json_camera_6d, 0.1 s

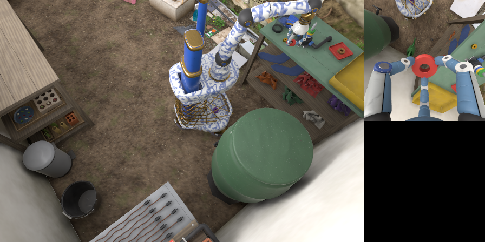R 664 -482 1404, -1 41 91, 74 -61 28, 46, tips 0 -30 146, 27 16 146, -27 16 146. Base. Camera 2206, 1 -40 -91
{"arm": {"position": [0.664, -0.482, 1.404], "rotation": [-0.674, -0.676, 0.298, 0.739, -0.612, 0.282], "gripper": 0.046, "thumb": [0.000, -0.030, 0.146], "index": [0.027, 0.016, 0.146], "middle": [-0.027, 0.016, 0.146]}, "base": [0.000, 0.000, 0.000]}

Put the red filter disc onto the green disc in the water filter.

{"arm": {"position": [0.664, -0.482, 1.404], "rotation": [-0.674, -0.676, 0.298, 0.739, -0.612, 0.282], "gripper": 0.031, "thumb": [0.000, -0.010, 0.138], "index": [0.001, 0.001, 0.133], "middle": [-0.001, -0.001, 0.133]}, "base": [0.043, -0.011, 0.040]}
